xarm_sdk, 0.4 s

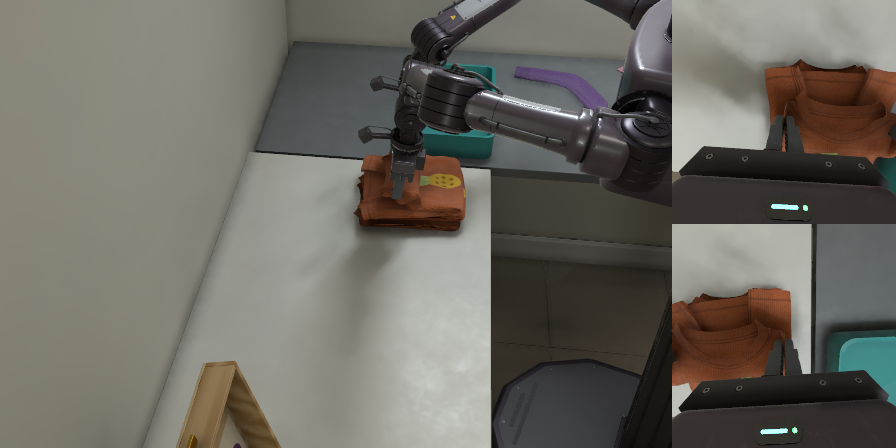R 597 -123 95, 16 6 -98, 34 -94 0, 3. L 539 43 98, 10 3 -99, 34 -94 0, 4. Base. Camera 44 1364 1245, 33 -67 -66, -90 -43 -1
right.set_servo_cartesian([597.5, -122.9, 95.1, -179.7, -10.2, 19.6])
right.set_gripper_position(25)
left.set_servo_cartesian([538.8, 43.1, 97.8, 179.8, -6.0, 19.9])
left.set_gripper_position(30)
base.move(0.0, 0.0, 0.0)

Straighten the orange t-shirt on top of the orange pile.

right.set_servo_cartesian([596.4, -123.4, 94.2, -179.8, -10.1, 19.6])
right.set_gripper_position(0)
left.set_servo_cartesian([536.9, 41.7, 96.4, 179.7, -5.9, 19.9])
left.set_gripper_position(0)
base.move(0.0, 0.2, 0.0)
